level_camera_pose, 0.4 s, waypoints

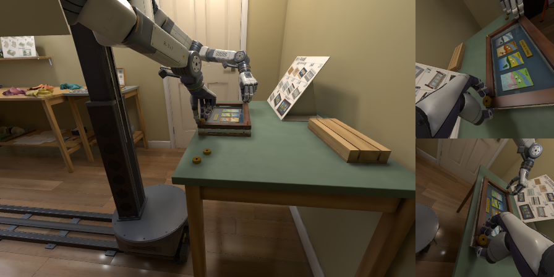R -33 212 682, 0 100 -1, 43 1 90, 34, tips 15 22 124, 24 71 125, 6 71 125, -10 40 66, -22 39 59. L 193 212 996, -1 100 1, -23 -1 97, 34, tips 15 -22 124, 24 -72 125, 7 -71 125, -10 -40 64, -21 -39 59. Base. Camera 1078, -1 40 92, 100 3 0
R492553421500600499543501590034t500500500i500500500m500500500r500500500l500500500 L548553499499600501477499597034t500500500i500500500m500500500r500500500l500500500 B500500500

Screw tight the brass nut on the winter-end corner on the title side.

R492553421500600499486501599034t501500500 L548553499499600501427499568035t499501500i500500499r500500502
